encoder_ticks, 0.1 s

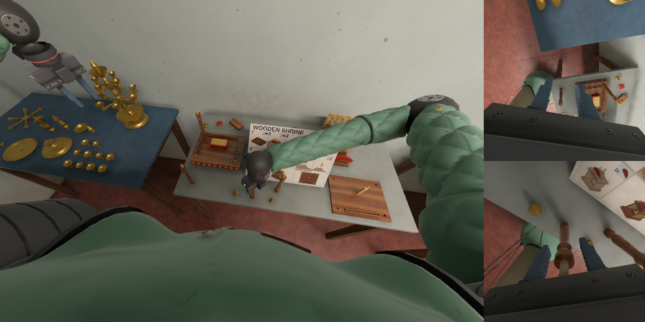R joints 76 27 -115 133 -122 77 67, 404 4 916, 0 0 -100, 71 -70 0, 51. L joints 116 99 -107 124 91 -99 -86, 498 606 1233, 0 0 -100, 93 -38 1, 40. Torso joints 847. Base. Head 9 59. Camera 128 16 1591, 51 8 -86, 16 -99 0
2911,2357,739,3557,659,2919,2808,51,3364,3176,832,3461,3086,925,1064,40,847,0,0,2048,2151,2715

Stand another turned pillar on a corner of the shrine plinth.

2911,2357,739,3557,661,2919,2808,11,3363,3176,832,3461,3086,925,1064,40,847,0,0,2048,2151,2715
